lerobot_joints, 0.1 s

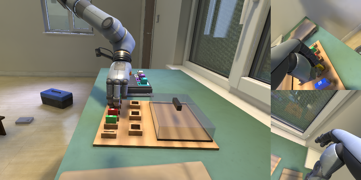R joints 104 48 -56 93 -102 99 -115, 505 21 1368, 0 0 -100, 100 0 0, 96, tips 17 -13 122, 29 106 124, 6 107 125, -18 107 121. L joints -3 65 -36 117 86 -44 -62, 358 204 830, 1 -9 -100, -15 98 -9, 2, tips 16 -39 122, 24 -57 124, 6 -57 124, -13 -40 62. Torso joints 774. Camera 476 -239 1054, -11 93 -36, 99 13 5
{"right_j1.pos": 103.8, "right_j2.pos": 48.4, "right_j3.pos": -56.3, "right_j4.pos": 93.3, "right_j5.pos": -102.4, "right_j6.pos": 99.3, "right_j7.pos": -115.2, "right_grip.pos": 100, "right_thumb_x.pos": 16.8, "right_thumb_y.pos": -12.7, "right_thumb_z.pos": 121.9, "right_index_x.pos": 29.1, "right_index_y.pos": 105.9, "right_index_z.pos": 123.5, "right_middle_x.pos": 5.6, "right_middle_y.pos": 107.0, "right_middle_z.pos": 124.6, "right_ring_x.pos": -18.0, "right_ring_y.pos": 106.8, "right_ring_z.pos": 121.1, "left_j1.pos": -2.9, "left_j2.pos": 64.8, "left_j3.pos": -36.4, "left_j4.pos": 117.4, "left_j5.pos": 86.4, "left_j6.pos": -43.8, "left_j7.pos": -61.8, "left_grip.pos": 2, "left_thumb_x.pos": 16.0, "left_thumb_y.pos": -38.6, "left_thumb_z.pos": 122.4, "left_index_x.pos": 24.4, "left_index_y.pos": -57.0, "left_index_z.pos": 124.5, "left_middle_x.pos": 5.6, "left_middle_y.pos": -56.9, "left_middle_z.pos": 123.9, "left_ring_x.pos": -13.2, "left_ring_y.pos": -40.2, "left_ring_z.pos": 61.7, "t1.pos": 774.1}

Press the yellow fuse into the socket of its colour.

{"right_j1.pos": 103.8, "right_j2.pos": 48.3, "right_j3.pos": -56.3, "right_j4.pos": 93.3, "right_j5.pos": -102.5, "right_j6.pos": 99.3, "right_j7.pos": -115.2, "right_grip.pos": 100, "right_thumb_x.pos": 16.8, "right_thumb_y.pos": -12.7, "right_thumb_z.pos": 121.9, "right_index_x.pos": 29.1, "right_index_y.pos": 105.9, "right_index_z.pos": 123.5, "right_middle_x.pos": 5.6, "right_middle_y.pos": 107.0, "right_middle_z.pos": 124.6, "right_ring_x.pos": -18.0, "right_ring_y.pos": 106.8, "right_ring_z.pos": 121.1, "left_j1.pos": -2.9, "left_j2.pos": 64.8, "left_j3.pos": -36.4, "left_j4.pos": 117.4, "left_j5.pos": 86.4, "left_j6.pos": -43.8, "left_j7.pos": -61.8, "left_grip.pos": 0, "left_thumb_x.pos": 25.6, "left_thumb_y.pos": -84.7, "left_thumb_z.pos": 90.8, "left_index_x.pos": 22.4, "left_index_y.pos": -29.7, "left_index_z.pos": 110.3, "left_middle_x.pos": 5.6, "left_middle_y.pos": -32.8, "left_middle_z.pos": 108.9, "left_ring_x.pos": -13.2, "left_ring_y.pos": -40.2, "left_ring_z.pos": 58.7, "t1.pos": 774.1}
